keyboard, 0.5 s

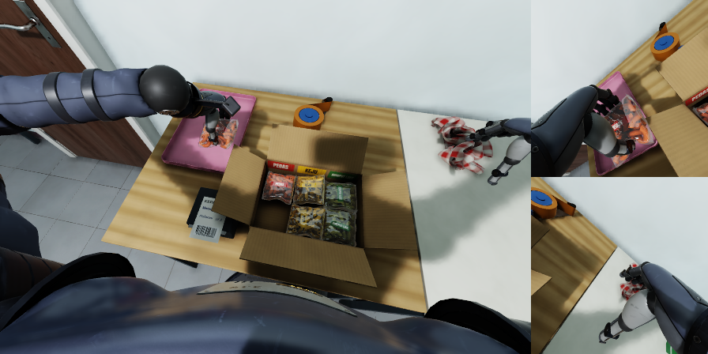R 493 390 276, 0 100 0, 12 0 99, 96, tips 15 -12 123, 21 106 124, 4 106 125, -13 107 122, -28 104 102. L -119 417 385, 0 100 0, -24 0 -97, 64, tips 15 -8 124, 21 -87 125, 4 -87 125, -13 -83 122, -28 -84 109. Base. Head 7 60. Camera 608, 0 87 50, 100 0 0

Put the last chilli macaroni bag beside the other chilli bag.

L> d72 f29 s86 x3 thumb 0 1 0
